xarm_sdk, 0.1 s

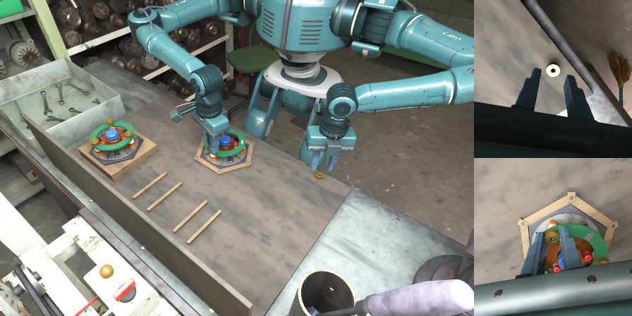R 445 -63 77, 0 0 -100, -40 -92 1, 19. L 341 224 60, 1 0 -100, -49 87 0, 33. Base. Camera 932 313 650, -60 -36 -71, -52 86 0
right.set_servo_cartesian([444.5, -62.9, 76.5, 179.7, 0.1, -23.3])
right.set_gripper_position(149)
left.set_servo_cartesian([341.4, 224.2, 60.1, -179.8, 0.4, -150.5])
left.set_gripper_position(253)
base.move(0.0, 0.0, 0.0)

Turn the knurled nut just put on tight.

right.set_servo_cartesian([444.3, -61.8, 76.6, 179.7, 0.1, -50.5])
right.set_gripper_position(4)
left.set_servo_cartesian([341.4, 224.3, 60.1, -179.7, 0.4, -150.5])
base.move(-0.1, 0.0, 0.0)
